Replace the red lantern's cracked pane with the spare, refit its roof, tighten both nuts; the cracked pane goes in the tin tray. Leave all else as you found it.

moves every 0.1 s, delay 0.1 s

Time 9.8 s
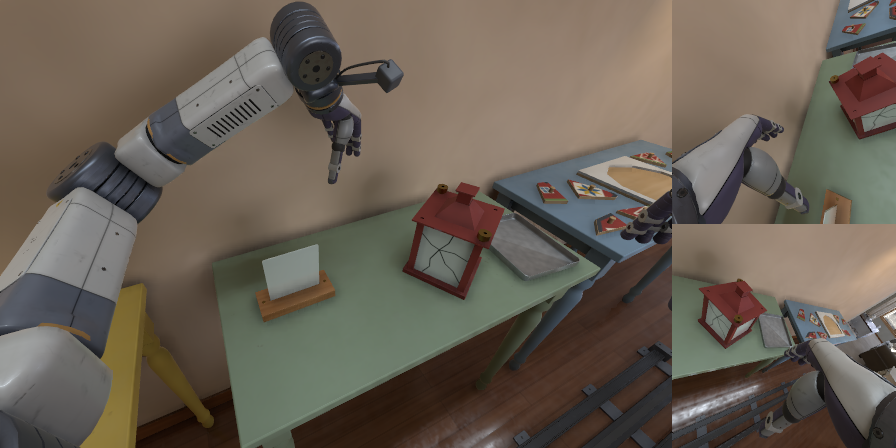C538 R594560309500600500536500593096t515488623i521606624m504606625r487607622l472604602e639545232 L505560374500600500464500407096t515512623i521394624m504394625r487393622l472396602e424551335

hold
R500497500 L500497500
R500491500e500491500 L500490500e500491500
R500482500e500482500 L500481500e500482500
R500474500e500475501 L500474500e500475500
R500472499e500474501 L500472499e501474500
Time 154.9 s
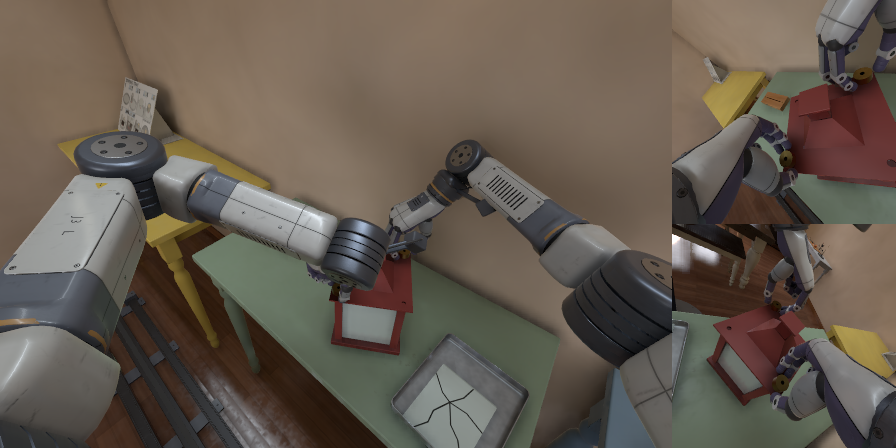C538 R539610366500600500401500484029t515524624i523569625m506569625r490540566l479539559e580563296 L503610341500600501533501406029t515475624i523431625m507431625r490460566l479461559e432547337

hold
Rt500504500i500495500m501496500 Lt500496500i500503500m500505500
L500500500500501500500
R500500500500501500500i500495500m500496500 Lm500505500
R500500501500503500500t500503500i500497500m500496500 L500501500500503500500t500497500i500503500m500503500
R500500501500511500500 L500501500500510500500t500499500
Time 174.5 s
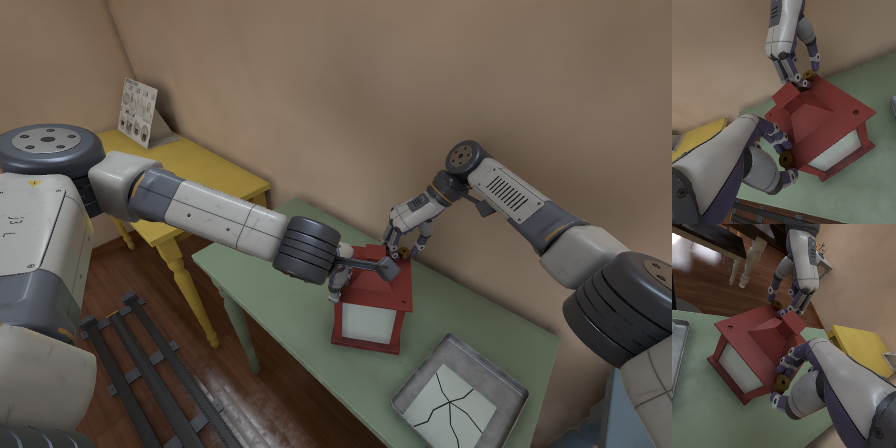C538 R539610366500600500401500484029t515525624i524569626m507568625r490540566l478539559e580563296 L503610341500600500475500403029t515475625i523432625m507431625r490460566l479461559e416543331

hold
R499500501
hold
hold
hold
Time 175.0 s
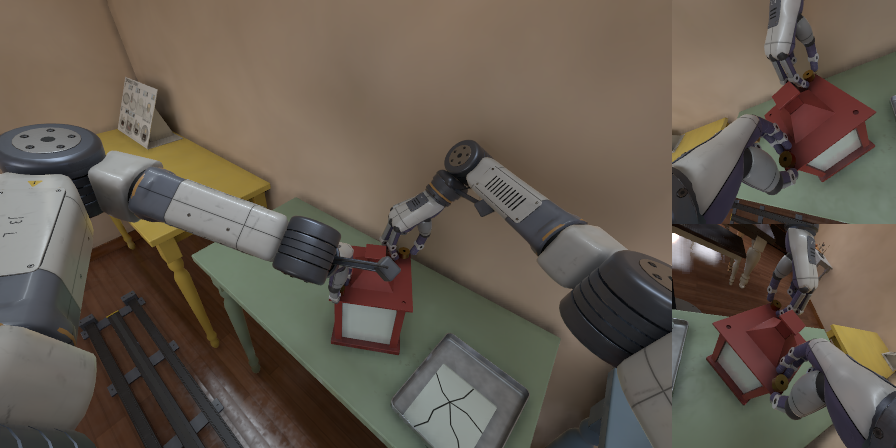C538 R539610367500600500401500484029t515525624i524569626m507568625r490540566l478539559e579563296 L503610341500600500475500403029t515475625i523432625m507431625r490460566l479461560e416543331

R501499500t500502500i500497500m500498500 Lt500496500i500501500m500503500
R501499500500501500500t500505500i500495500m500495500 Lt500494500i500504500m500505500
Ri500494500 L500500499500501500500t500494500m500505500
R500500500500503500500t500504500i500495500m500495500 L500500499500503500500t500499500i500504500m500505500
R500501500500511500500t500504500i500499500m500499500e520501493 L500500500500511500500i500504500m500504500e490498495
R501501500500521500500t500505499i500497499m500497499 L500500501500521500500t500495499i500501500m500502499
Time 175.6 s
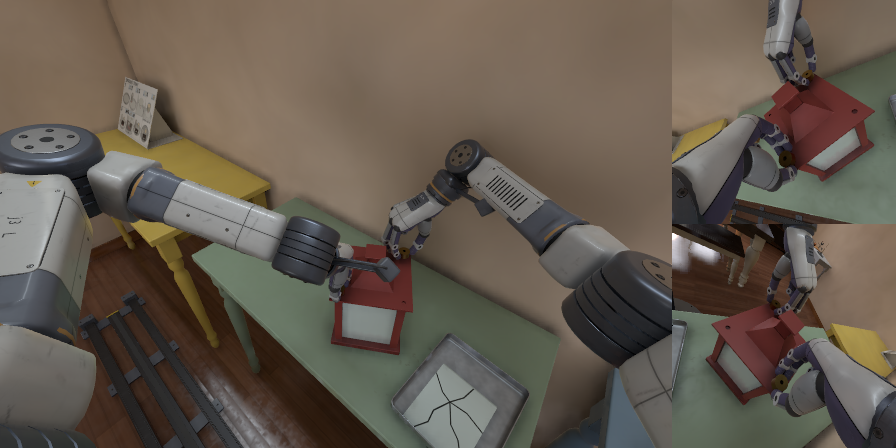C538 R539610367500600500401500486020t515529624i524564626m507564626r490540566l478539559e580563296 L503610340500600500474500404021t515471625i523435625m507436626r490460566l479461560e416543331

R502501500500535500500t501515495i499493497m499494497r500500497l500501498 L500500500499535500500t501487497i500502499m499503498r500499498l500500498
R500500500500545500500t503522492i498487495m499489495l501500497 L499500499499546501500t501485496i499503499m499503498r500500497e467498480
R500500499501546501500t504523491i497486495m499489495r500500497l501501497 L499500500500548500500t501486495i499505498m500505498l501500497e472493481
R500500500501542501500i497485496r500500497l501501498e531487483 L500500501500544499500t500485495i499507498m500507497r500500497
R500499500500539501500t503516495i498489497m500493498r500500497l501501498 L501500501500540499500t500484495i499509498m500508497r500500497l501499497
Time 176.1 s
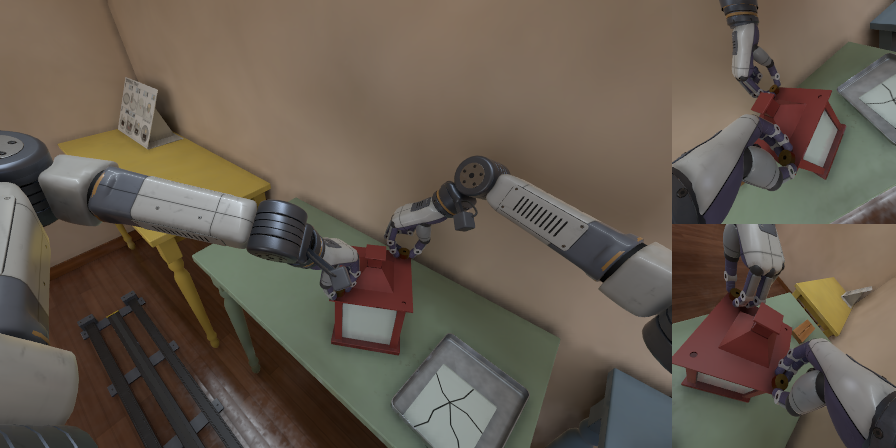C538 R540610367501600500410501543015t514532624i524563625m506561624r490540563l479539557e600564287 L503611340499600499424499435017t516468624i523435625m506437625r490460564l479461557e404542323

R499499501500537501500t503515496m500494498l500500498 L501500501500538499500i499508498
R500500501500536501500t502515495r500500497l500500498 L501500500501536500500r500500497l500500498e501509502
R500500500500535500500t503516495l500500498 L501499500501535500500l500500498e501519504
R500500501500534500500i498490497r500501497l500501498 L501500500500534500500t499480493i499508497m500507497r500499497l500500498
R500500501500533500500l500501498 L501500500499533499500t499478492i499509497m500509497l500499498
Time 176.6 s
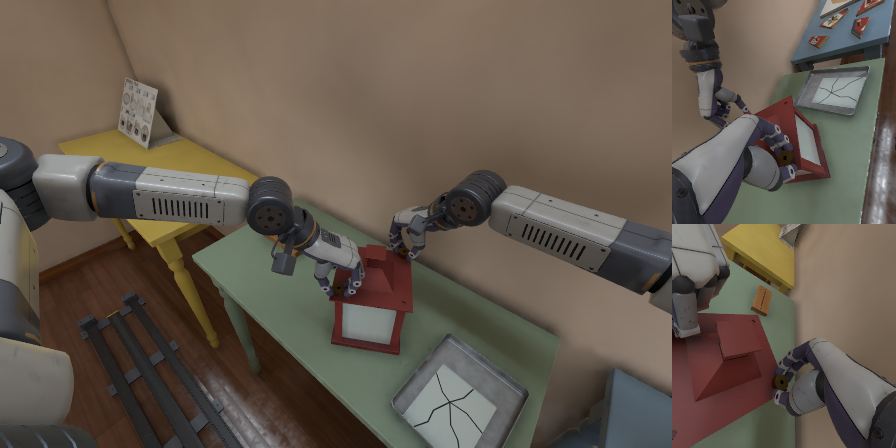C538 R539610367500600500452500588016t514531624i524563625m506561625r490540559l479540554e606555284 L503611341499600500400499493016t516469624i523437625m506438625r490460560l479460554e401544322

R500500501500531500500t504518494r500501498l500501498e490488506 L501499500500531500500t499476491i498511496m500510496r500499498l500499498
R500500501500528500500t505520493i497488496m500493497r500501499 L501499500500528500500
R500500501500526500500t505523491i497487495m500492496 L501500499500526500500r499499499l500499499
R501500501500519500500t506524491m500491496r499501499 L501500499500519500500
Rr499501499 L501499499500510500500
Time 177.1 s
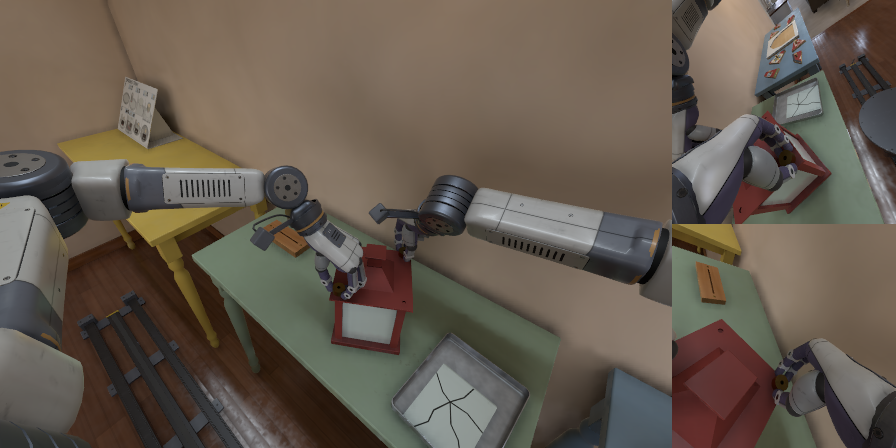C538 R539610366500600500500500600015t513531624i524562625m506561625r490541557l478541551e602550287 L503610341500600500409500541015t517468624i523437625m505439625r490459557l478459551e407549326

Lt497476491r500499499
hold
L501500499500501501500
hold
hold
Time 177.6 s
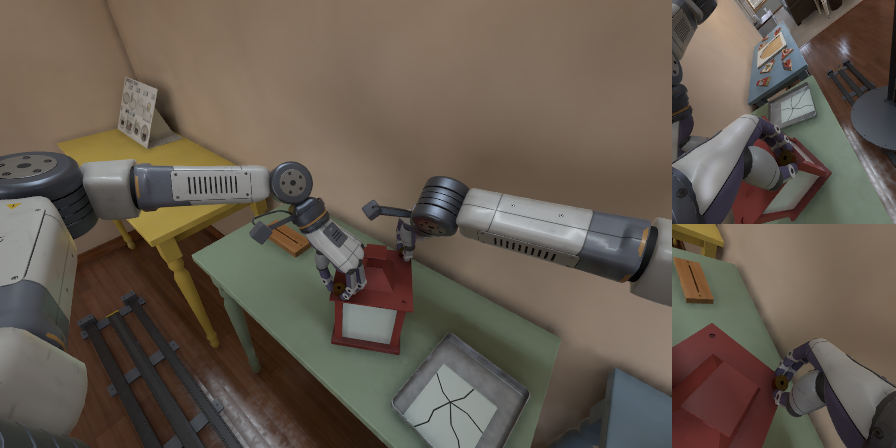C538 R539610366500600500508500600015t513531624i524562625m506561624r490542556l478542551e600550287 L503610341501600500413501549015t517468624i523437625m505439625r490458556l478459551e408550327

R501499501500512500500 L500499499500512500500
R501499501500522500500t508524491r500501500 L500499499500522500500t496476490r500499500e517500509
R500499501500519500500 L501500499500519501500
hold
Lt495477491
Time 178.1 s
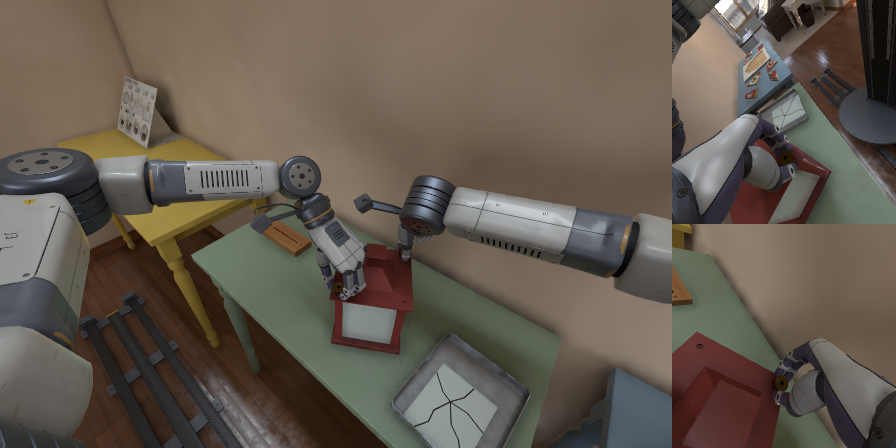C538 R539610366501600500527500596015t512531624i524561625m506561624r490543556l478542551e597549289 L503610341500600500424500565015t517468624i523437625m505439625r490457556l478458551e413549329

hold
Rt510524491m499492497
R501499501500507501500 L500499499500507500500t494476490m501508496
R501500501500518501500e486496507 L500499499500518500500
R500500501500520500500 L501500499500520500500
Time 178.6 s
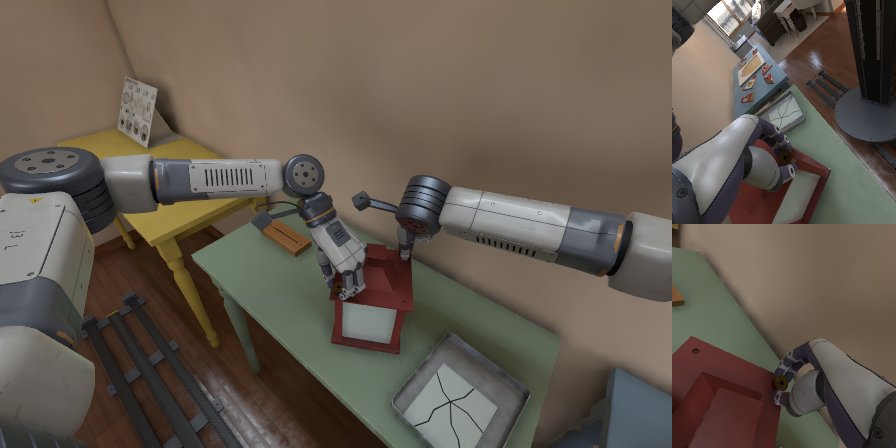C538 R539610366500600501534500594015t513531624i524562625m506560625r490543556l478542551e596549290 L503610341500600500429500570015t517468624i523437625m506439625r490457556l478458551e413550330

R500499501499513500500 L500500499500513501500t493477490m500509496
L500499498
Rt510523492i498488496m500493497
R500499501500500500500
L500499499500500500500t494482494i499508498m500506498
Rt511522492i497489496m500494497 L500499499500497500500t498494498i500503499m500502499
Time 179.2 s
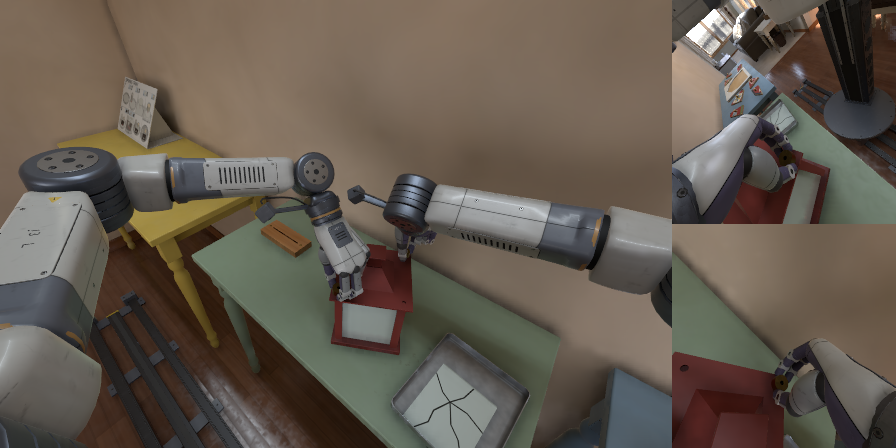C538 R539610366500600500548500588015t513531624i524561625m506560625r490543556l478542551e591549292 L503610341500600500440500580015t517468624i523437625m506439624r490457556l478458551e418550332

Rt511521493m500495498 L500499499500490500500t500501500i500499500m500499500
Rt511520493i498490497 L500500499500473501500t500503500i500497500m500497500
L500500499500457501500t500504500i500495500m500495500e467495483
L499500500500448500500
R500500501 L499500500500449499500i500499500e470482480
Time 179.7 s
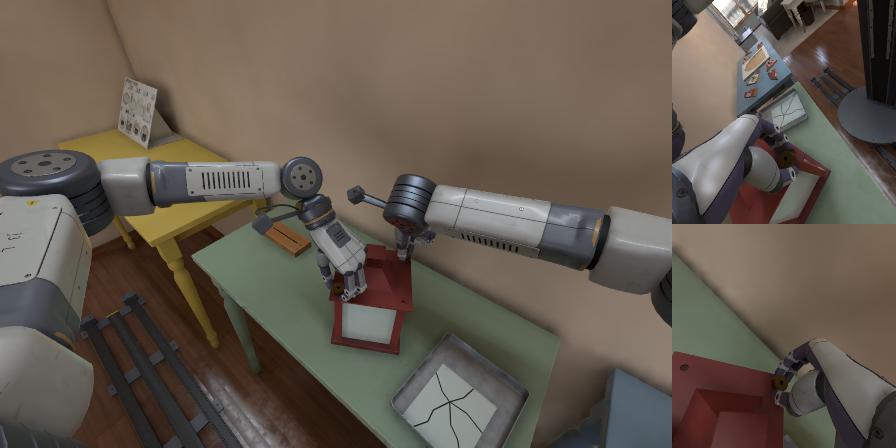C538 R539610366500600500548500588015t513531624i524562625m506560625r490543556l478542551e591549292 L503610341499600500417499556022t517473624i523434625m505436625r490457556l478458551e410550329

R500500501m500495498 L500499500500465499500t500501500m500498500r500501501l500501501
Rt510519493 L500499500500485499500t499501500i500500501m501498500r500500503l500501504
Lt498501500r500502506l500501503
Rt510519494 Lt498501500i500499500r500501504l501501506
Rt510520493i497489496 Li500499500m500499501
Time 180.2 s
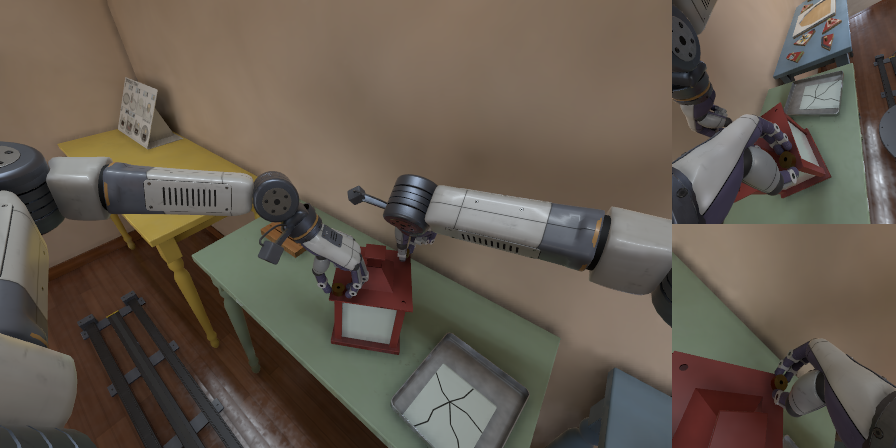C538 R539610366500600500548500588015t514531624i524562625m506560625r490543556l478542551e591549292 L503610341500600500401500510027t516474624i523432626m506432625r490458559l478460554e402545323

Rt510522493i497488496 Lt499495500i500506500m500504501r500501505l501501505
Lt500495500i500505500
Rt511522492 L500501501500501500500i500506500m500505500
Lt500499500i500503500m500505500
Rt511521493i498489496 L500500501500506500500t501493498i500504499m500504498r500500499l500500499
